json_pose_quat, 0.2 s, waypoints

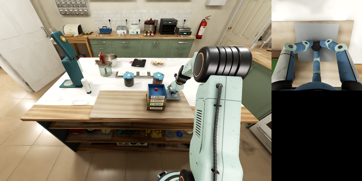R 491 -344 59, 27 -12 -95, -79 -60 -15, 21, tips 0 -20 146, 15 9 147, -16 9 146. Base. Camera 50 177 629, 68 -29 -67, -39 -92 0
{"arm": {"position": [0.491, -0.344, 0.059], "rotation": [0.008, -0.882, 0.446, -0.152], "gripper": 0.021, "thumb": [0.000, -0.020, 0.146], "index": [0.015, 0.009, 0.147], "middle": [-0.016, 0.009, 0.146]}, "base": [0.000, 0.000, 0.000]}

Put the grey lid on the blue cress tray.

{"arm": {"position": [0.490, -0.340, 0.152], "rotation": [0.012, -0.882, 0.447, -0.151], "gripper": 0.006, "thumb": [0.000, -0.010, 0.142], "index": [0.002, 0.001, 0.140], "middle": [-0.004, 0.002, 0.140]}}
